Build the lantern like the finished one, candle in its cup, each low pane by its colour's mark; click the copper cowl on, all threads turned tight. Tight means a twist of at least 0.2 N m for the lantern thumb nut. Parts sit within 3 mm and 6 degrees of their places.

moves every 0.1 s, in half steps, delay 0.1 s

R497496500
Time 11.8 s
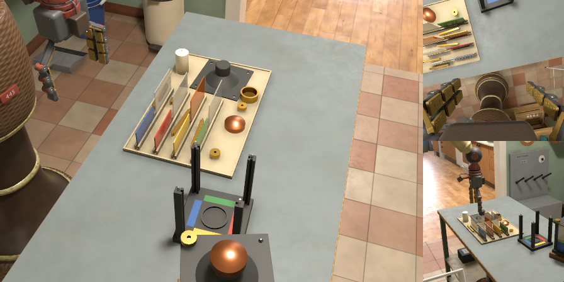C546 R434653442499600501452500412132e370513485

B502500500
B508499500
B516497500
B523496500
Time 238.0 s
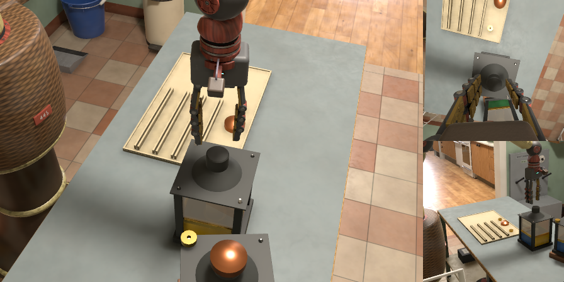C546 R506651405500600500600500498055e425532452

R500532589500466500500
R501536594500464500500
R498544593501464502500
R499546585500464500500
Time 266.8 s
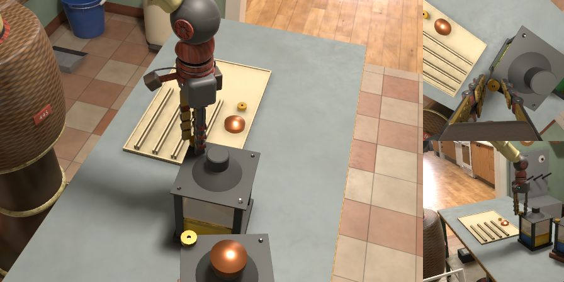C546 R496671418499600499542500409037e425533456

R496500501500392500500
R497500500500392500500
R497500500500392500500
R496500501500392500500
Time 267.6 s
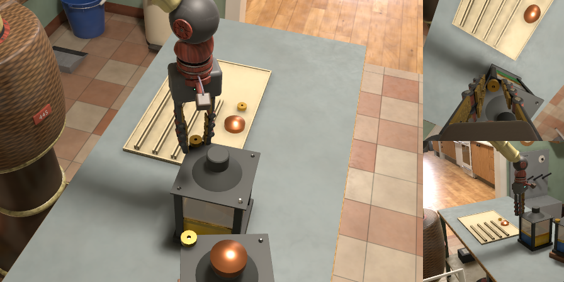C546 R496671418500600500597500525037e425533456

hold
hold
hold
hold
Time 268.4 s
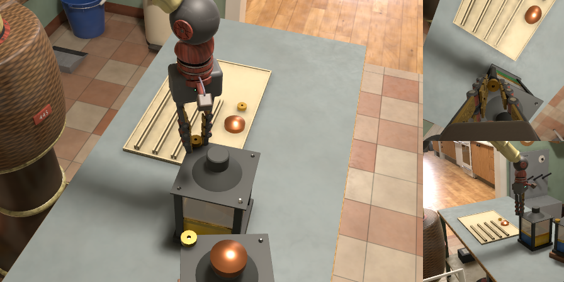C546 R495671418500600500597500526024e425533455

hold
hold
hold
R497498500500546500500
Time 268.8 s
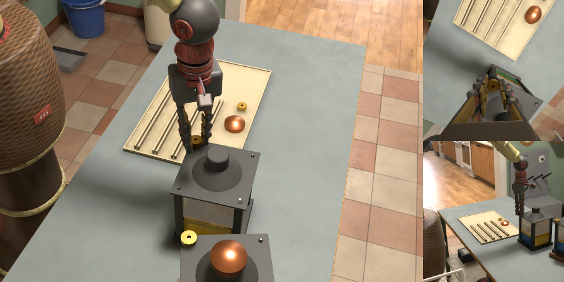C546 R495671418500600500597500526024e425533455

R497498500502592499500
R497500500502608499500
R497500500502610499500
R496500501502610499500
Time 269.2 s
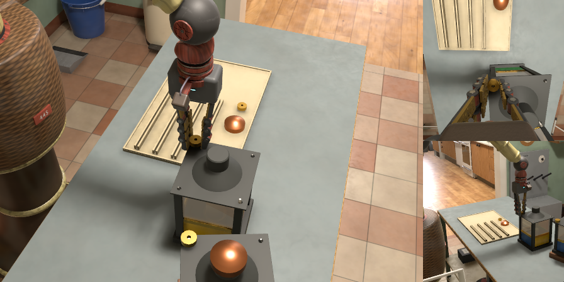C546 R496671418500600500590500455024e425533455

R496500501500610500500
R496500501500610500500
R497500503499612498500
R497500503499612498500
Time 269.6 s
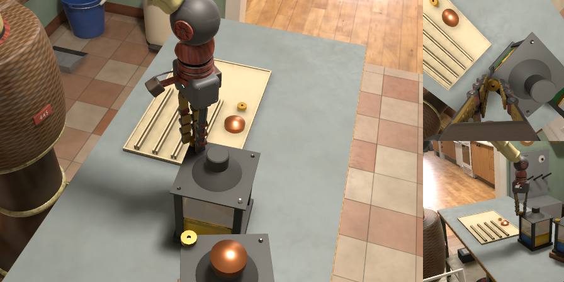C546 R495671418499600500539500408024e425533455

R497500503502610499500
R497500503500610497500
R497500503500610497500
R498500501502612499500
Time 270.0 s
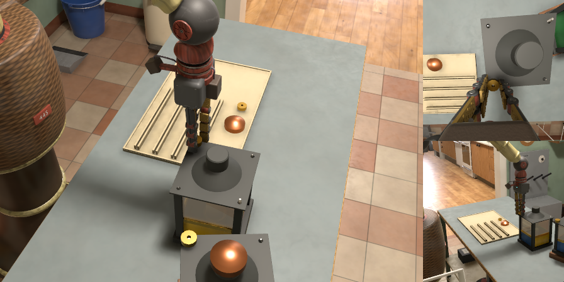C546 R495671418500600500452500412023e425533455

R498500501502612499500
R498500501502610499500
R498500501502610499500
R498500501502610499500
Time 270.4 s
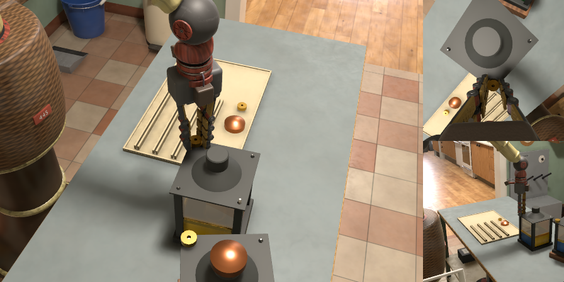C546 R495671418500600500403500475023e425533455

R498500501502610499500
R498500501502612499500
R498500501502612499500
R500500500502610499500
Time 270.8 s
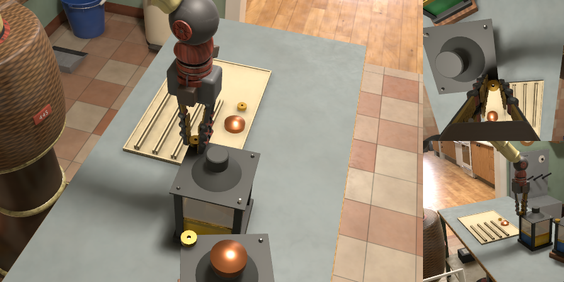C546 R495671418499600500415499553023e425533455

R500500500502610499500
R500500500500610497500
R497502500500612497500
R497502500500612497500
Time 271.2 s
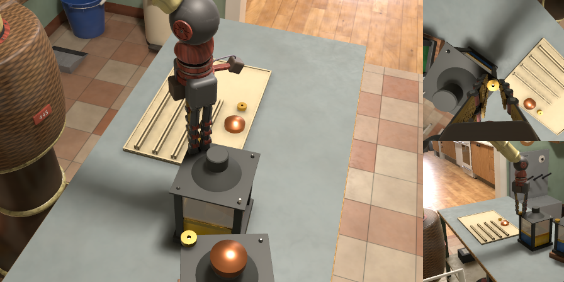C546 R495671418500600500479500598023e425533455

R497502500502604499513
R497502500502566499500
hold
hold
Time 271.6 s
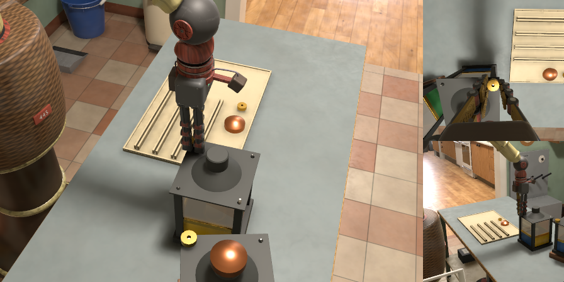C546 R495671418500600500527500596025e425533455

hold
R497502500500502500500
hold
hold
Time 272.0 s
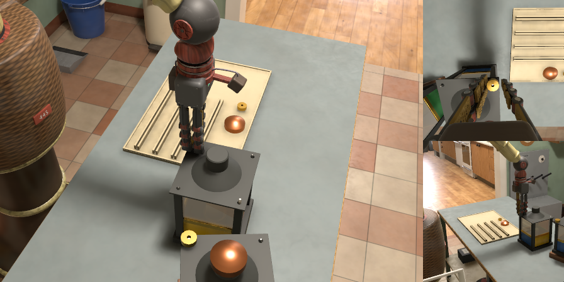C546 R496671418499600500528501596036e425533456

R496500498502456499500
R496500498502412499500
R499502498500396500500
R500502500500392500500
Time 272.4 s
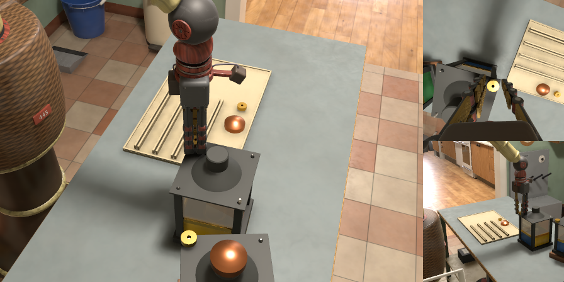C546 R495671418499600500477500597037e425533455

R500502500500392500500
R497502500500392500500
R494502500500392500500
R494502500500392500500
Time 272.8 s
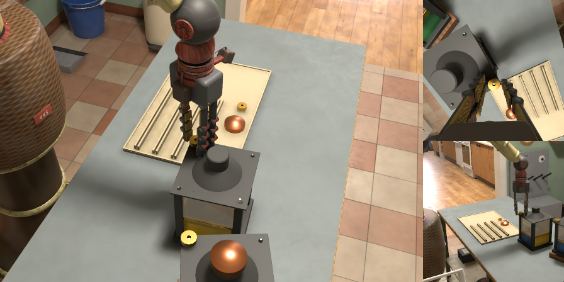C546 R496671418500600500419500559037e425533456

R494502502500392500500
R497502503501392502500
R497502503500392503500
R497502503498392501500
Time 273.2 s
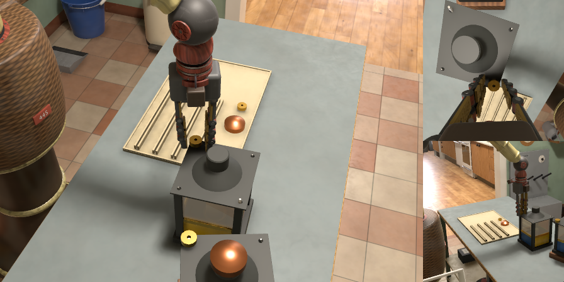C546 R495671418500600500404500473037e425533455

R497502500499392498500
R497502497500392500500
R499502496500392500500
R500502497499392498500
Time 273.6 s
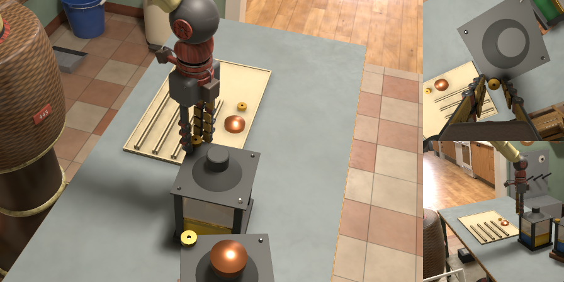C546 R495671418499600500444500417037e425533455

R502502499499392498500
R500502500500392500500
R500502500500392500500
R500502500502392499500
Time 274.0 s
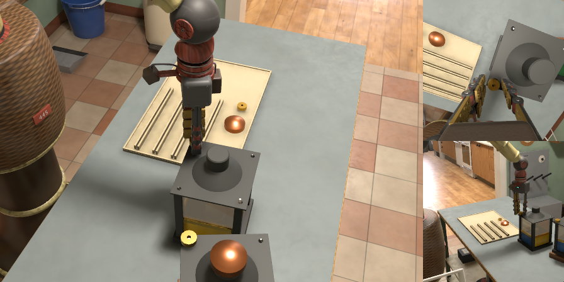C546 R495671418499600499530499405037e425533456

R498502501502392499500
R497502503500392500500
R496502501500392500500
R496502501500392500500
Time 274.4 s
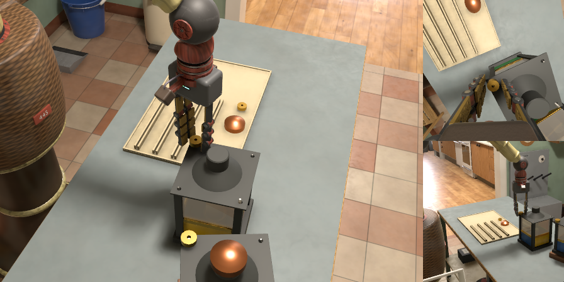C546 R496671418500600500590500456037e424533456

R496502501498392501500
R495502504500398503463
R495502504501436502500
hold
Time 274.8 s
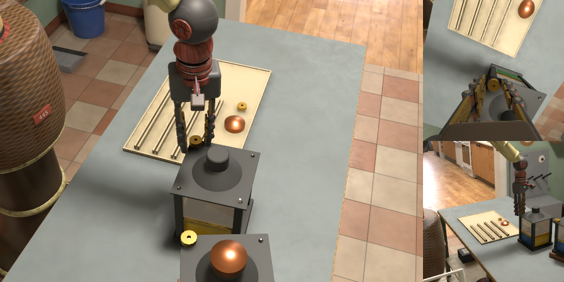C546 R495671418500600500598500521037e425533456

R499502498500496500500
hold
Re509500492
hold
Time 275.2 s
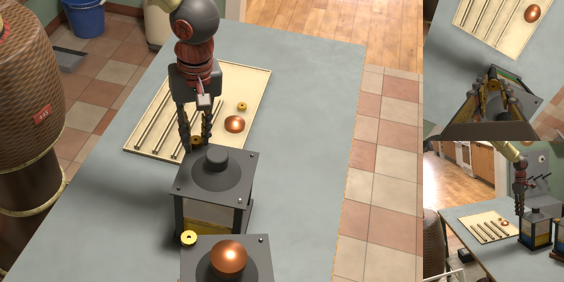C546 R495671418500600500597501523024e425533455

hold
hold
hold
hold
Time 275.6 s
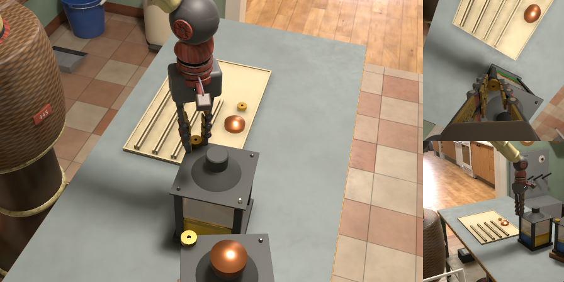C546 R495671418500600500597500523024e425533455

hold
R499502498502546499500
R499502498502592499500
R497502500502610499500
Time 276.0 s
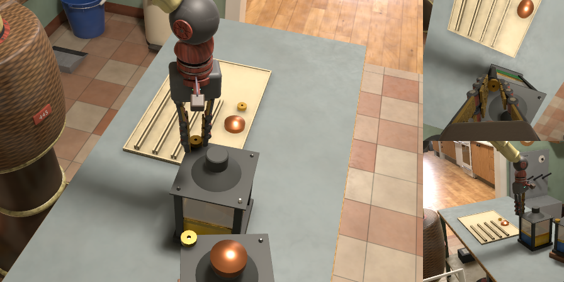C546 R495671418500600500600500492023e425533455

R497502500502612499500
R497502500500614497500
R497502500500614497500
R497502500499614498500
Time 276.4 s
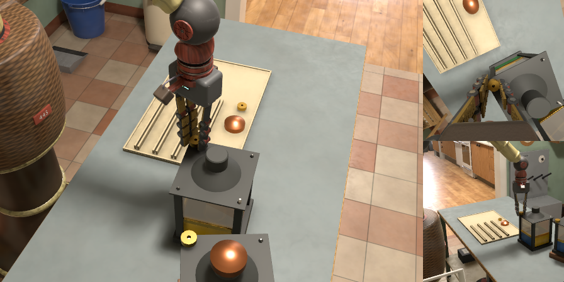C546 R496671418500600500561500421023e425533455

R497502500500612500500
R497502500502612499500
R496502501500614497500
R496502501500614497500
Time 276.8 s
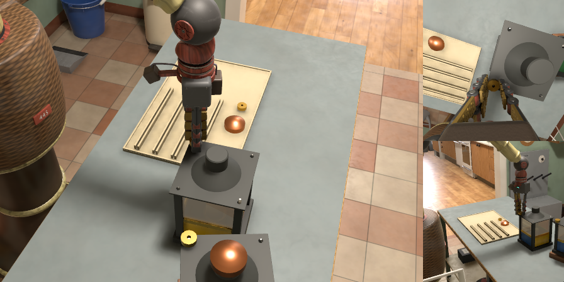C546 R496671418499600500484500401023e425533455

R496502501502612499500
R496502501502612499500
R497502503502614499500
R497502503502614499500
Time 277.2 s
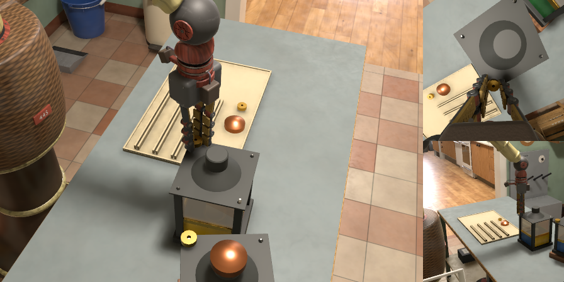C546 R495671418499600500417499445023e425533455

R497502503502612499500
R497502503502612499500
R497502503502614499500
R497502503502614499500
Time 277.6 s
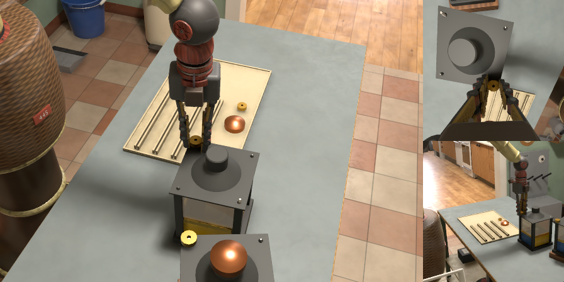C546 R495671417500600500403500523023e425533455

R498502504502612499500
R500502503502612499500
R500502503502608499500
R500502503500570497500
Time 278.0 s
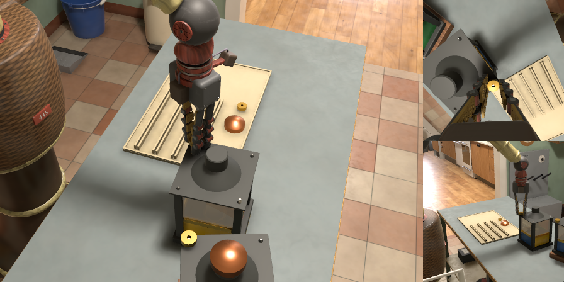C546 R495671418499600500448499586024e425533455

R500502500499528498500
hold
hold
R500502500500544497500
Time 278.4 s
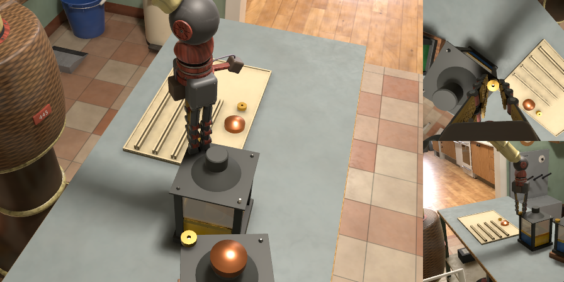C546 R495671418499600500458500591023e425533455

R500502500500584497500
R499502498500600500500
R497502500502594499500
R496502501502560499500
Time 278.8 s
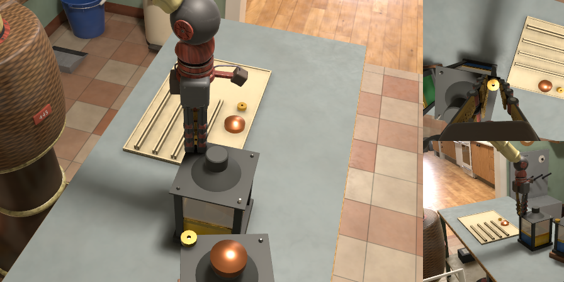C546 R496671418499600500511500599024e425533455

R494502502500526497500
hold
hold
R494502502500508500512
hold
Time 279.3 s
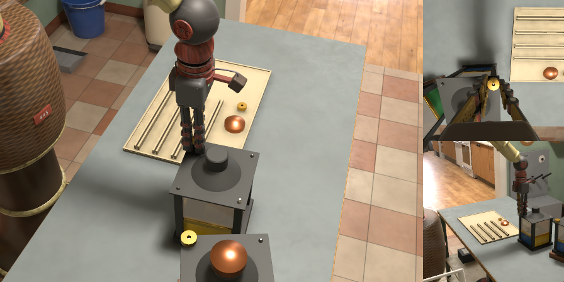C546 R496671418500600499526500596024e425533456

hold
hold
hold
hold
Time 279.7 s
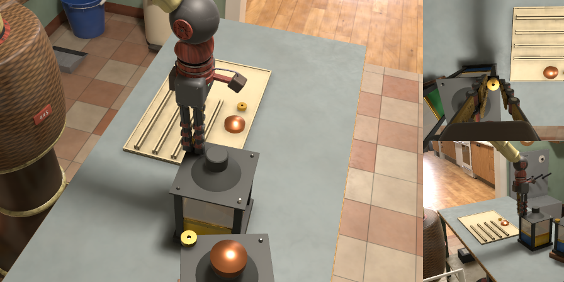C546 R496671418500600499528501596033e425533456

hold
R493502498503502500500
hold
hold
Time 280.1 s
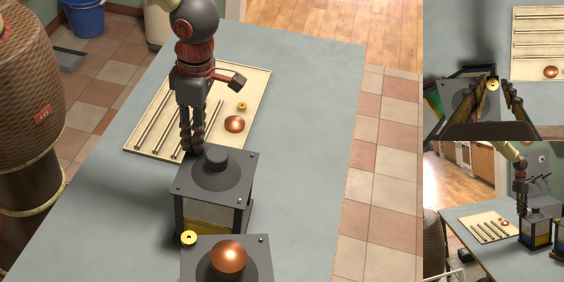C546 R496671418500600500529500596035e425533456

hold
R494486500
R494470500500500500500
R497452500500492500500
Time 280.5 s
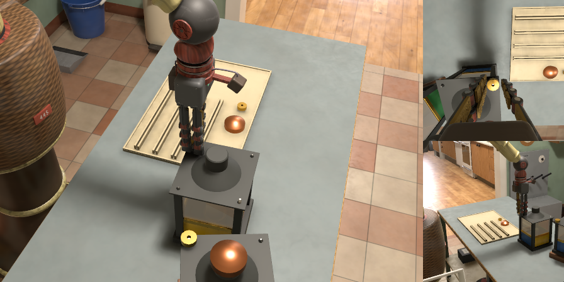C546 R495670418500600500529500596036e423531456

R497444503500482500500
R500436506500474500500
R502432509500468500500
R505436515500464500500
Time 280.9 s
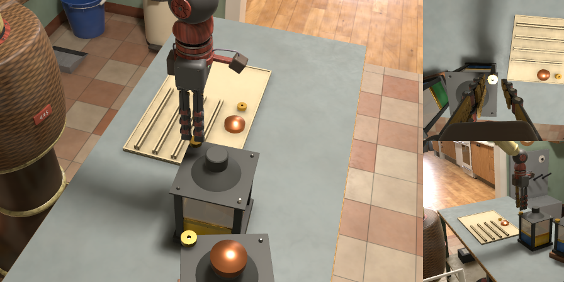C546 R496658419500600500514500599036e419526459

R507448523501462502503
R510458531500462500500
R514468535500462500500
R515480542501462502500
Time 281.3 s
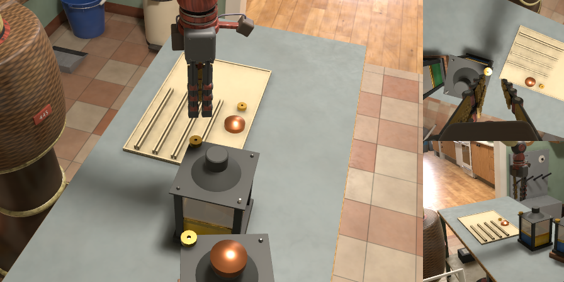C546 R498648424500600499485501599036e417522464

R519492550501462502500
R521506558500462500500
R523514564502462499500
R526524570502464499500
